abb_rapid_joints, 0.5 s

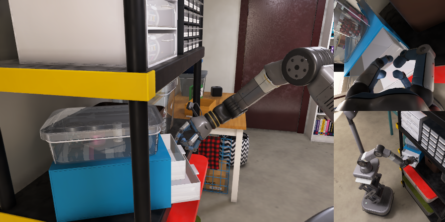R joints -1 43 90 80 54 59, 529 193 122, 32 80 -50, -21 -46 -86, 4, tips 0 3 122, 19 0 91, 0 20 91, -19 0 91. Torso joints 334. Camera -135 607 477, 83 -48 -30, -50 -87 -1
MoveAbsJ [-1.2,42.5,89.6,79.8,54.0,58.6], vmax, fine, tool0;
g_MoveTo 3.6;
Set_thumb [0.0,2.5,122.1];
Set_index [19.2,0.0,90.7];
Set_middle [0.0,19.6,91.0];
Set_ring [-19.2,0.0,90.7];
Set_torso [334.3];

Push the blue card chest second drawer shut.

MoveAbsJ [-5.0,45.0,85.9,82.7,52.1,59.3], vmax, fine, tool0;
g_MoveTo 10.6;
Set_thumb [0.0,-3.6,125.1];
Set_index [19.3,0.0,90.5];
Set_middle [0.0,19.4,91.4];
Set_ring [-19.3,0.0,90.5];
